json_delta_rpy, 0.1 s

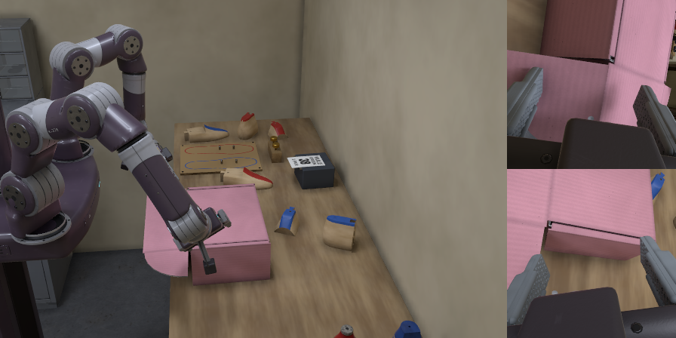R 433 -218 208, 18 75 -64, 87 18 45, 94. L 348 172 116, 52 -65 -55, 0 -65 76, 94. Base. Camera 421 -1293 949, 10 88 -47, 99 -11 0

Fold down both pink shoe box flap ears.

{"right": {"position": {"x": -2.3, "y": 0.0, "z": 0.5}, "rotation": {"roll": 0.7, "pitch": 2.1, "yaw": -3.1}}, "left": {"position": {"x": -0.1, "y": -0.8, "z": -0.6}}}
